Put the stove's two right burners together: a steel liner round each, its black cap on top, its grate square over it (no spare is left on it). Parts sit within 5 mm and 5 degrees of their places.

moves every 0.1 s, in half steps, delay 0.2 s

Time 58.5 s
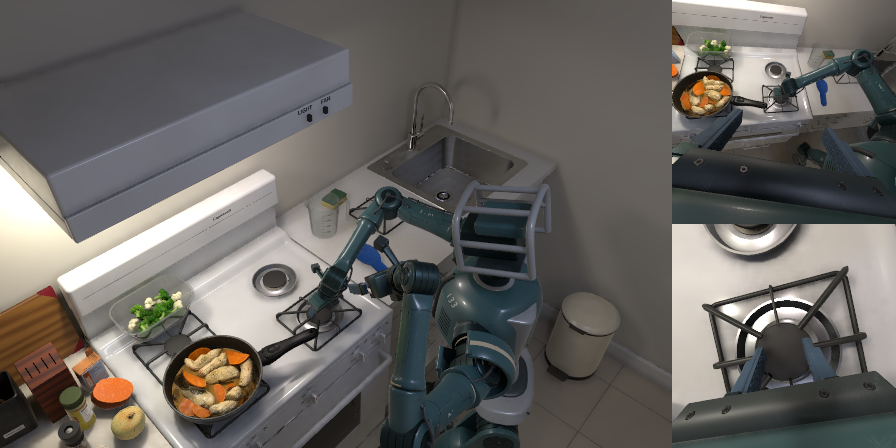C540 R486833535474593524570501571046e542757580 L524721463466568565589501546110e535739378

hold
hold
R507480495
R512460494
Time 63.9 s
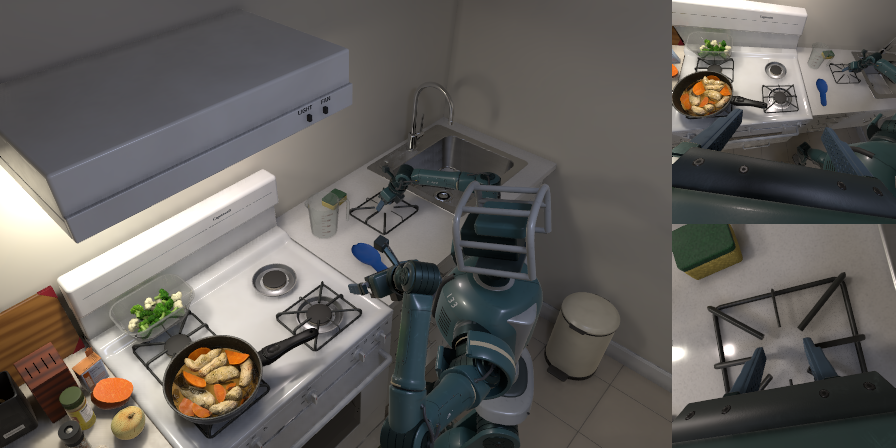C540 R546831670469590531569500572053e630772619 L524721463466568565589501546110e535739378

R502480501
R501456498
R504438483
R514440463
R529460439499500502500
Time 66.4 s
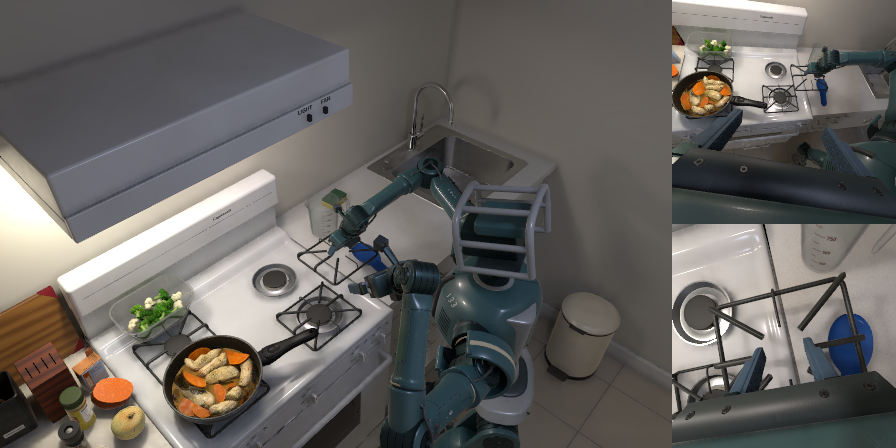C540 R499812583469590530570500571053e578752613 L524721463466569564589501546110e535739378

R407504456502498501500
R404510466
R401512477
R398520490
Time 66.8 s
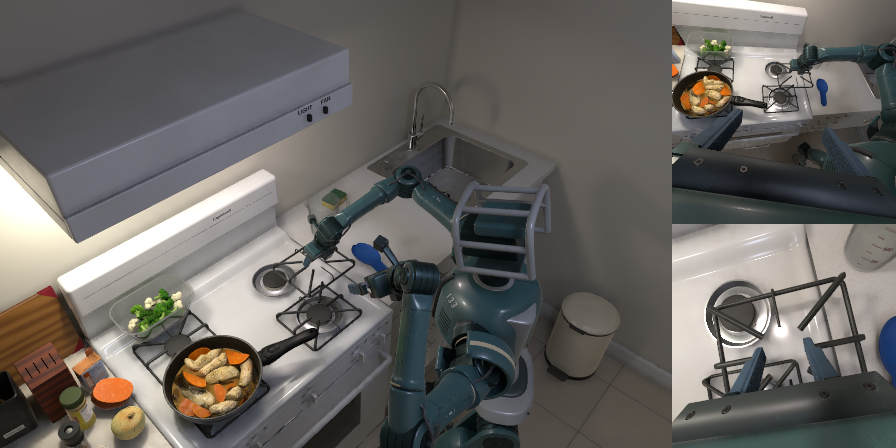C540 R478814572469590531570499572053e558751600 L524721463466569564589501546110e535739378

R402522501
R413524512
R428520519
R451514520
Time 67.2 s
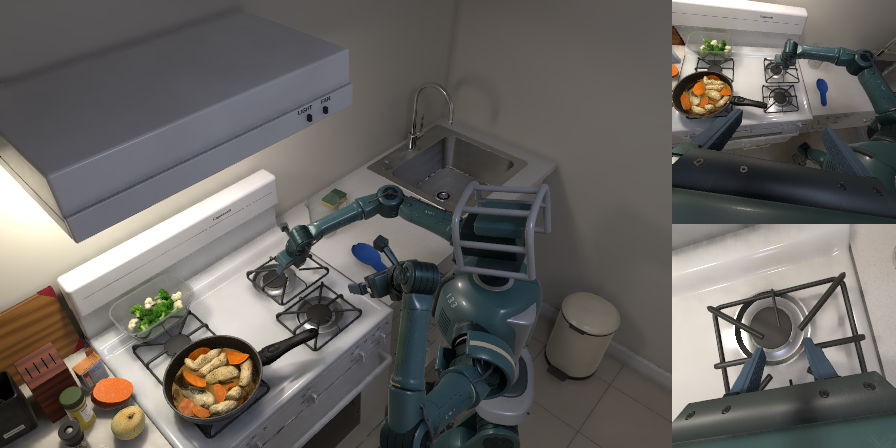C540 R456820570470590530570500572053e544758583 L524721463466569564589501546110e535739378

R473504514503500503500
R487498513
R494498508
hold
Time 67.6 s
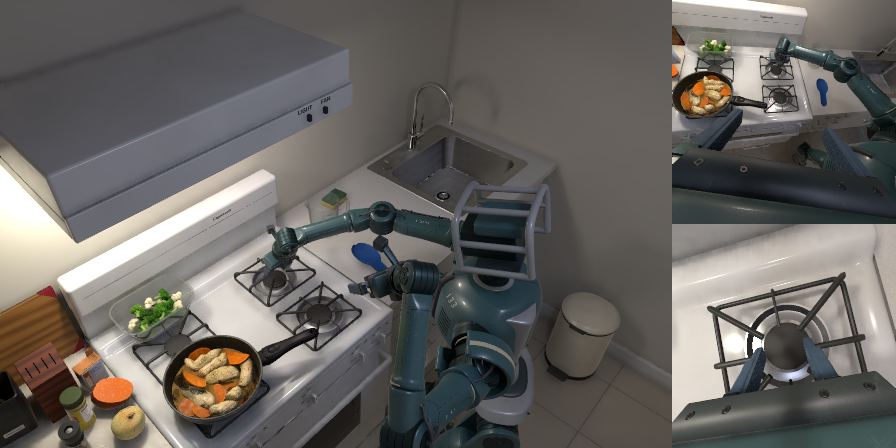C540 R447824572470590531570499571053e537765571 L524721463466569564589501546110e535739378

R499496502
hold
hold
hold
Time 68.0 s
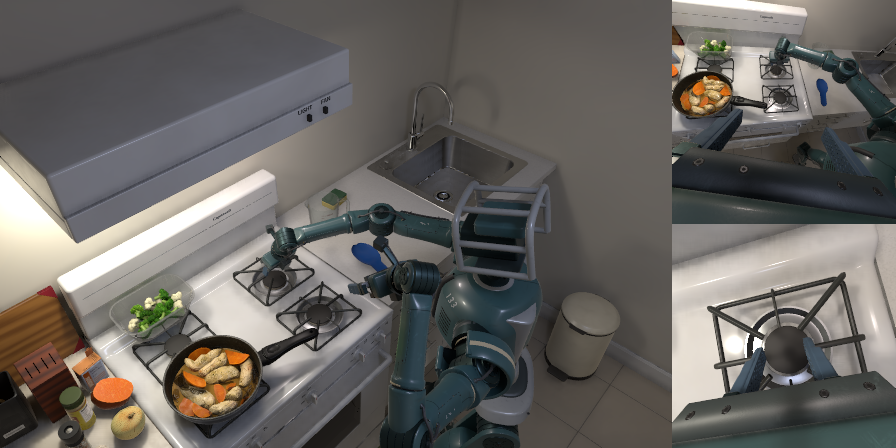C540 R446824573469590531570499571053e537766570 L524721463466569565589501546110e535739378

R502508501
R500522503
R500526503
R502522501
R500516500
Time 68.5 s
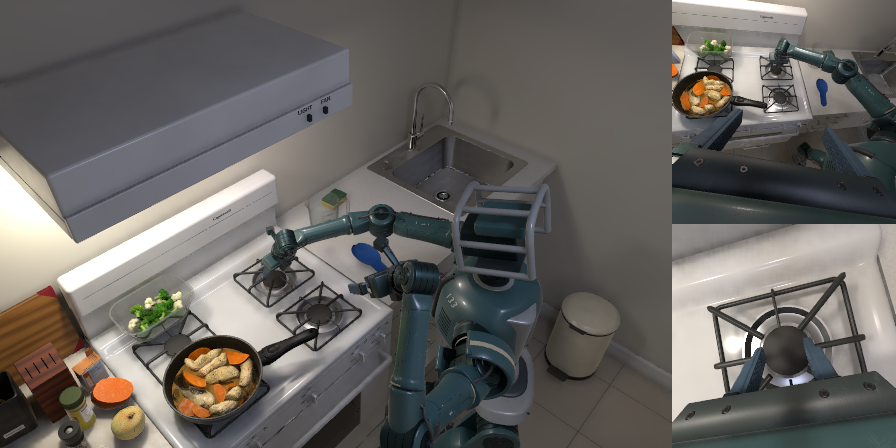C540 R446827574469590531570499571053e537767570 L524721463466568565589501546110e535739378

R500512500
R501508498
R500504500
hold
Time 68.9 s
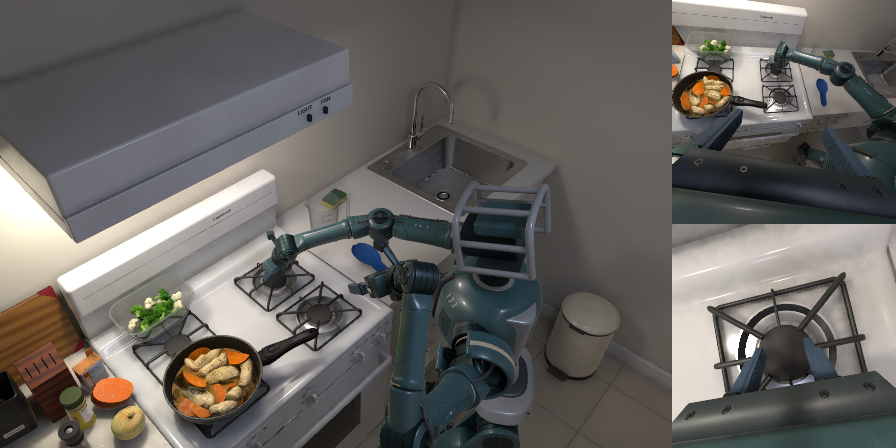C540 R446832574469590531570499571053e536770569 L524721463466569565589501546110e535739378

hold
hold
R503500500500500500490
R503500500500500500490
R500500500500500500490
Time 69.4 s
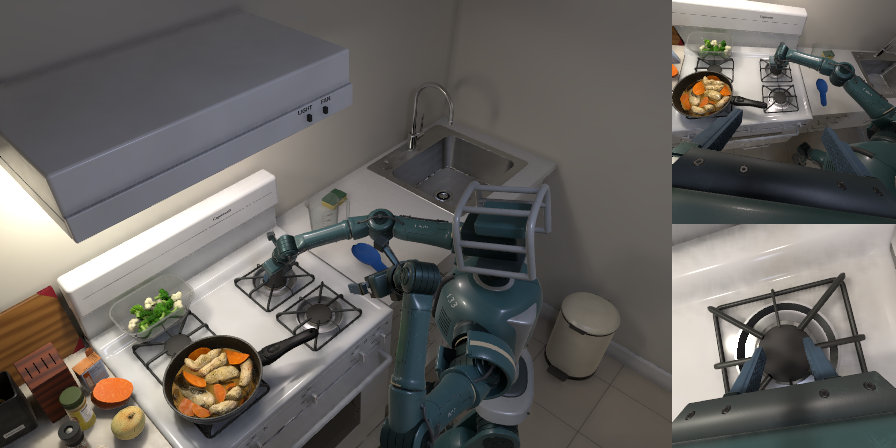C540 R446833574469590530570500571053e536770569 L524721463466568565589501546110e535739378

R500500500500500500497
hold
hold
hold
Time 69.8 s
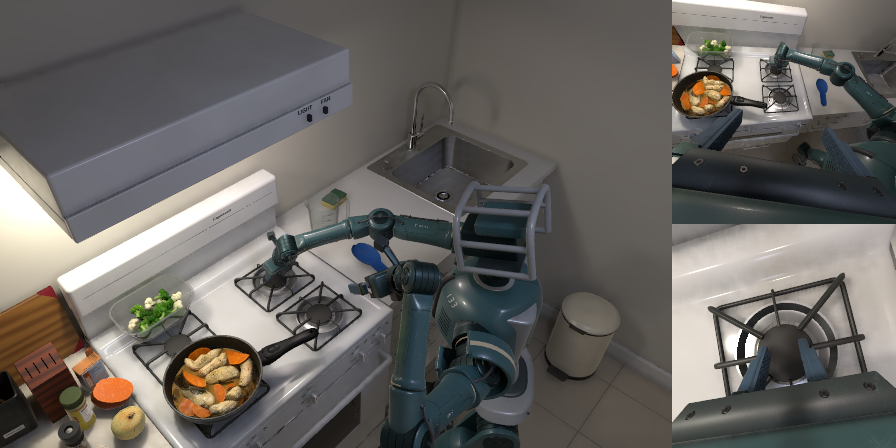C540 R446832574469590530570500572040e536770569 L524721463466568565589501546110e535739378

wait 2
R507482495
R514462488
R532448489
R548440495501500498540
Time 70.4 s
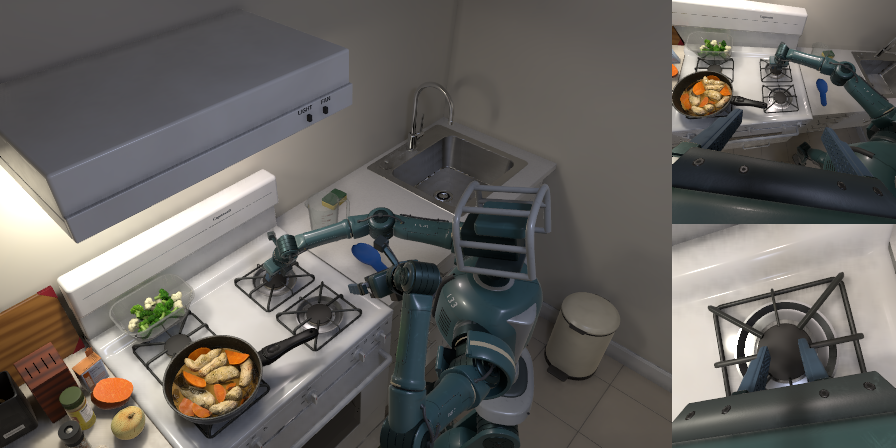C540 R447831573469590530570500571040e537769571 L524721463466568565589501546110e535739378

R562436503501500498540
R571436508498500499540e549442567
R575440509498500499540
R575444509498502499540
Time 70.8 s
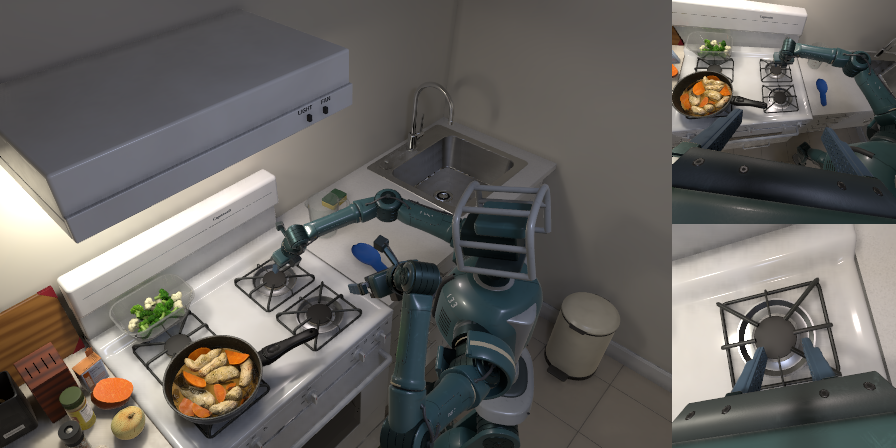C540 R456818572468590531570500572054e543758583 L524721463466568565589501546110e535739378

R563454507498502499538
R552464506
R536478503
R522488502
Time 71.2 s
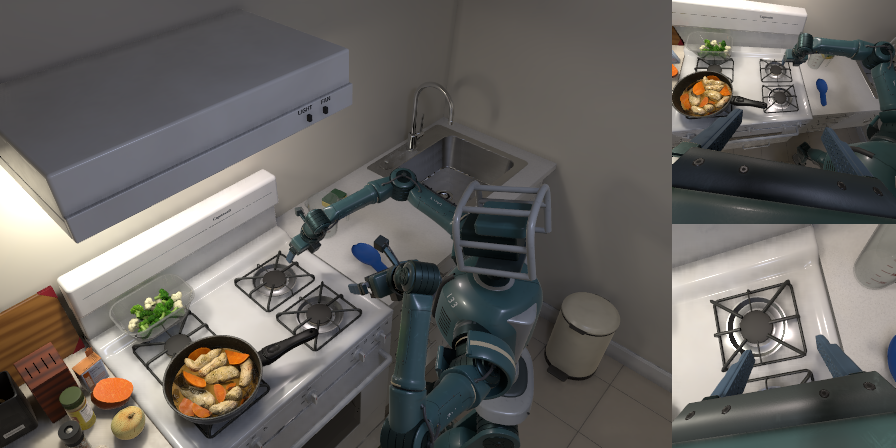C540 R472805574468590531570500571090e554749595 L524721463466568565589501546110e535739378

R512494502
R504496501
R503498500
hold
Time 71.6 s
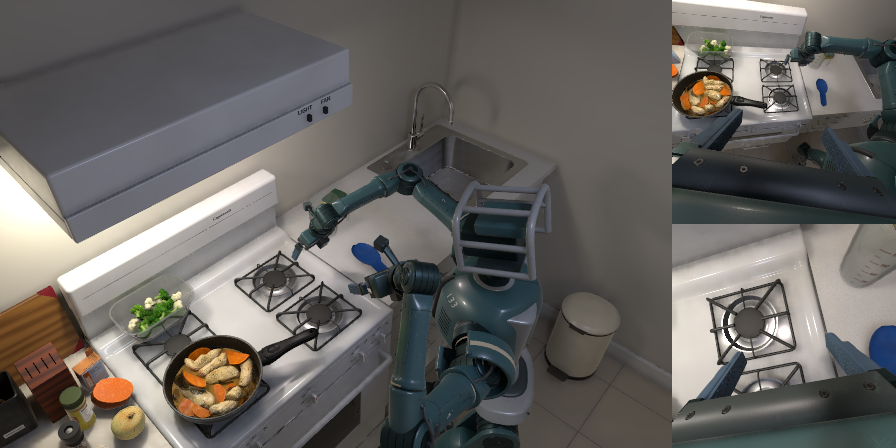C540 R477802575469590531570500571110e558747598 L524721463466568565589501546110e535739378

R500500500
hold
hold
hold
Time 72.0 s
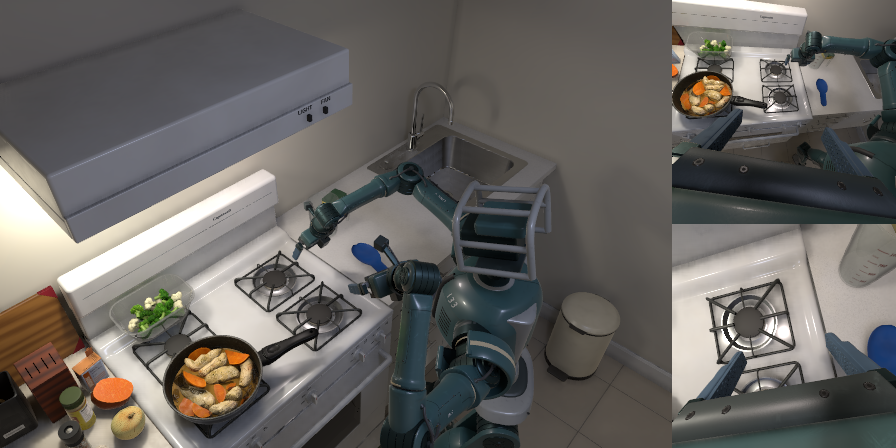C540 R478801575469590531570500571110e559747598 L524721463466568565589501546110e535739378

hold
hold
hold
hold
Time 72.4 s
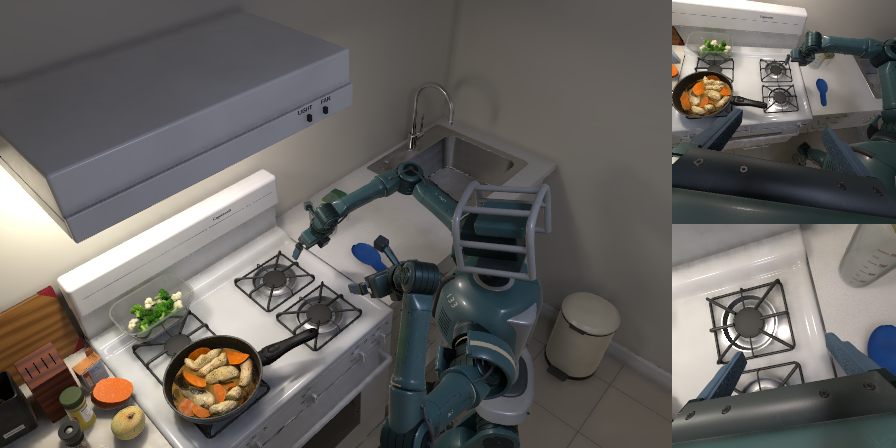C540 R478801575469590531570500571110e559747598 L524721463466568565589501546110e535739378

hold
hold
hold
hold
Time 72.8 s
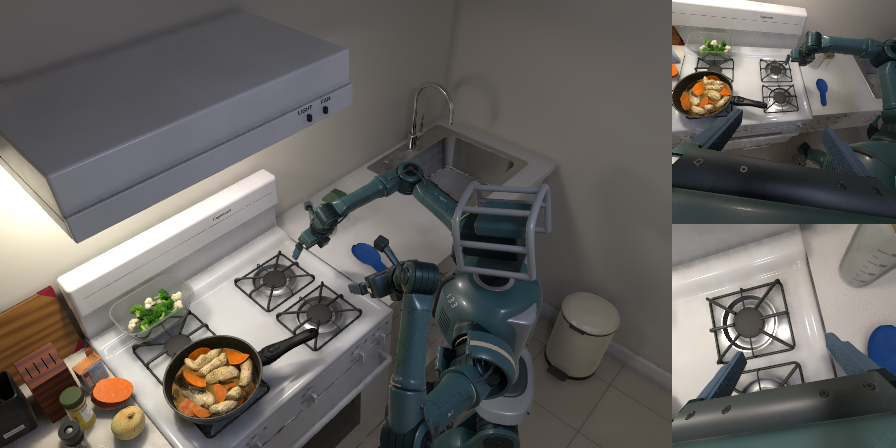C540 R478801575469590531570500571110e559747598 L524721463466568565589501546110e535739378

done
